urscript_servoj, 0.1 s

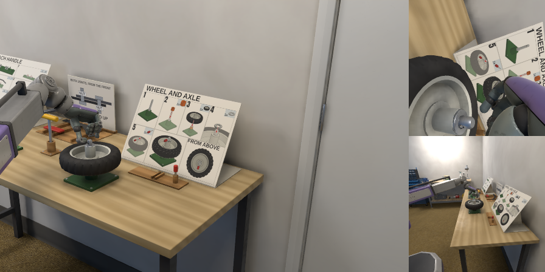R joints 20 100 180 -41 -79 16, 660 -365 945, -43 -33 -84, 68 -74 -5, 21, tips 16 20 105, 16 76 106, 7 36 86, -8 31 78, -18 32 70. Torso joints 514. Base. Camera -730 -297 1473, 89 -29 -34, -29 -95 4
servoj([0.3541, 1.7447, 0.180, -0.7106, -1.3872, 0.2707])
rq_move(198)
set_thumb([0.016, 0.020, 0.105])
set_index([0.016, 0.076, 0.106])
set_middle([0.007, 0.036, 0.086])
set_ring([-0.008, 0.031, 0.078])
set_little([-0.018, 0.032, 0.070])
set_torso([0.514])
set_base([0.000, 0.000, 0.0000])

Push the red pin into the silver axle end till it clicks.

servoj([0.3513, 1.7646, 0.186, -0.7247, -1.4188, 0.2668])
rq_move(214)
set_thumb([0.017, 0.024, 0.104])
set_index([0.017, 0.071, 0.106])
set_middle([0.007, 0.036, 0.087])
set_ring([-0.009, 0.031, 0.078])
set_little([-0.017, 0.033, 0.070])
